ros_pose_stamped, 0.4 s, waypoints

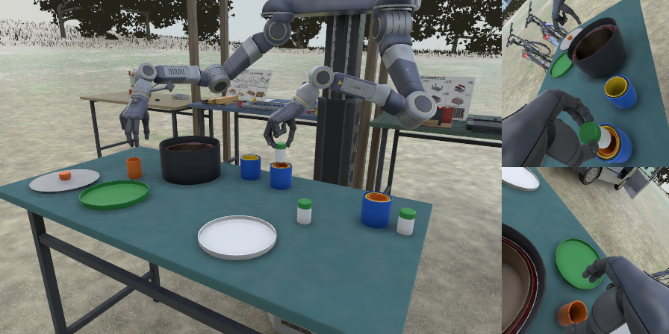R 573 -472 139, 0 1 -100, 93 37 0, 76, tips 15 1 124, 24 92 125, 6 92 125, -10 40 66, -21 39 59. L 396 -29 146, 0 0 -100, -53 85 0, 28, tips 15 -23 124, 25 -66 125, 7 -67 125, -10 -42 56, -22 -42 51. Base. Camera 1354 437 426, -81 -49 -32, -52 86 0
right_pose: {position: {x: 0.5727, y: -0.4722, z: 0.1389}, orientation: {x: -0.563, y: -0.827, z: -0.002, w: 0.003}}
right_gripper: {position: 0.0765}
right_thumb: {thumb_x: 0.0150, thumb_y: 0.0009, thumb_z: 0.1245}
right_index: {index_x: 0.0237, index_y: 0.0923, index_z: 0.1254}
right_middle: {middle_x: 0.0063, middle_y: 0.0924, middle_z: 0.1254}
right_ring: {ring_x: -0.0098, ring_y: 0.0399, ring_z: 0.0657}
right_little: {little_x: -0.0214, little_y: 0.0389, little_z: 0.0594}
left_pose: {position: {x: 0.3963, y: -0.0293, z: 0.1464}, orientation: {x: -0.273, y: 0.962, z: 0.001, w: 0.001}}
left_gripper: {position: 0.0285}
left_thumb: {thumb_x: 0.0149, thumb_y: -0.0232, thumb_z: 0.1241}
left_index: {index_x: 0.0245, index_y: -0.0662, index_z: 0.1255}
left_middle: {middle_x: 0.0065, middle_y: -0.0671, middle_z: 0.1252}
left_ring: {ring_x: -0.0096, ring_y: -0.0422, ring_z: 0.0560}
left_little: {little_x: -0.0218, little_y: -0.0417, little_z: 0.0509}
base: {forward: 0.0000, left: 0.0000, turn_left: 0.000}

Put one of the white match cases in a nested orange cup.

right_pose: {position: {x: 0.5858, y: -0.5072, z: 0.1031}, orientation: {x: -0.596, y: -0.803, z: 0.002, w: 0.000}}
right_gripper: {position: 0.0764}
right_thumb: {thumb_x: 0.0151, thumb_y: 0.0010, thumb_z: 0.1245}
right_index: {index_x: 0.0238, index_y: 0.0923, index_z: 0.1249}
right_middle: {middle_x: 0.0063, middle_y: 0.0929, middle_z: 0.1256}
right_ring: {ring_x: -0.0098, ring_y: 0.0399, ring_z: 0.0658}
right_little: {little_x: -0.0212, little_y: 0.0389, little_z: 0.0595}
left_pose: {position: {x: 0.3966, y: -0.0291, z: 0.1464}, orientation: {x: -0.273, y: 0.962, z: 0.001, w: 0.001}}
left_gripper: {position: 0.0140}
left_thumb: {thumb_x: 0.0161, thumb_y: -0.0400, thumb_z: 0.1201}
left_index: {index_x: 0.0231, index_y: -0.0577, index_z: 0.1234}
left_middle: {middle_x: 0.0060, middle_y: -0.0594, middle_z: 0.1228}
left_ring: {ring_x: -0.0097, ring_y: -0.0423, ring_z: 0.0559}
left_little: {little_x: -0.0215, little_y: -0.0417, little_z: 0.0508}
base: {forward: 0.0000, left: 0.0001, turn_left: 0.000}
